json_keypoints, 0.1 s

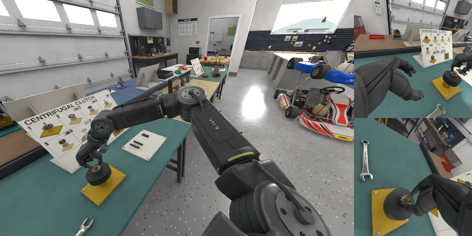R 548 -6 134, 0 -3 -100, 41 91 -3, 13, tips 13 22 104, 13 57 105, 5 36 60, -9 34 54, -18 33 48. L 432 231 202, 19 -72 -67, -97 -26 0, 46, tips 13 -10 105, 20 -68 105, 5 -69 106, -8 -33 55, -18 -33 50. Base. Camera 120 -58 539, 63 -55 -54, -66 -75 0
{"right": {"points": [548.1, -2.3, 254.0, 541.3, -21.0, 134.6, 554.8, 8.7, 133.6], "thumb": [12.7, 21.6, 103.9], "index": [13.1, 57.3, 105.1], "middle": [5.1, 36.3, 59.8], "ring": [-8.7, 33.8, 53.6], "little": [-18.2, 32.9, 48.1]}, "left": {"points": [409.2, 317.1, 282.5, 400.6, 222.4, 202.2, 464.2, 239.6, 202.1], "thumb": [12.8, -10.1, 104.7], "index": [20.0, -68.4, 105.5], "middle": [4.9, -68.7, 105.8], "ring": [-7.9, -33.4, 55.4], "little": [-17.6, -32.9, 50.1]}, "base": [0.0, 0.0, 0.000]}

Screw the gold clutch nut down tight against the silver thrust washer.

{"right": {"points": [547.9, -5.0, 249.3, 551.4, -21.6, 129.3, 545.2, 10.8, 129.2], "thumb": [12.4, 22.0, 103.9], "index": [13.1, 56.5, 105.0], "middle": [5.1, 36.5, 61.2], "ring": [-8.7, 34.1, 55.0], "little": [-17.8, 33.0, 48.3]}, "left": {"points": [409.3, 317.1, 282.4, 400.7, 222.5, 202.1, 464.2, 239.6, 202.1], "thumb": [12.5, -9.9, 104.7], "index": [20.0, -68.6, 105.5], "middle": [4.9, -68.8, 105.8], "ring": [-7.9, -33.4, 54.7], "little": [-17.3, -32.5, 49.7]}}
